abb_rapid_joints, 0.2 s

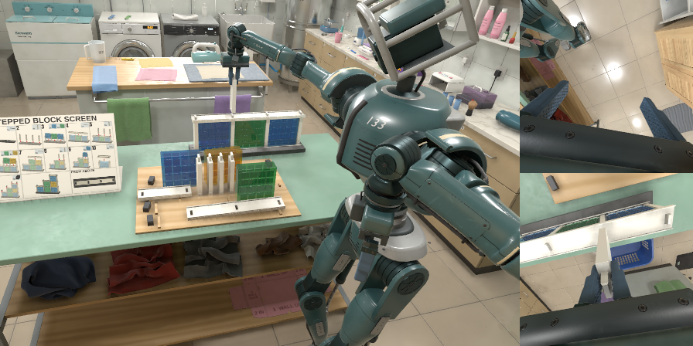R joints 70 88 -51 51 -109 99 -132, 294 -766 345, 0 -14 -99, 100 3 0, 15. L joints 123 89 -95 144 -65 106 -156, 238 302 373, 0 -1 -100, 57 82 -1, 110. Torso joints 483. Base. Camera 588 738 855, -24 -81 -53, -97 24 7
T_ROB_R: MoveAbsJ [70.4,87.9,-50.9,50.8,-109.4,99.2,-132.1], vmax, fine, tool0;
T_ROB_R: g_MoveTo 15.2;
T_ROB_L: MoveAbsJ [123.4,88.7,-94.6,143.8,-65.5,105.6,-155.9], vmax, fine, tool0;
T_ROB_L: g_MoveTo 110.0;
Set_torso [482.6];
Set_base [0.0,0.0,0.0];

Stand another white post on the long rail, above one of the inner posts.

T_ROB_R: MoveAbsJ [69.5,88.2,-51.4,51.2,-108.4,98.4,-131.6], vmax, fine, tool0;
T_ROB_R: g_MoveTo 0.0;
Set_base [0.2,0.0,0.0];
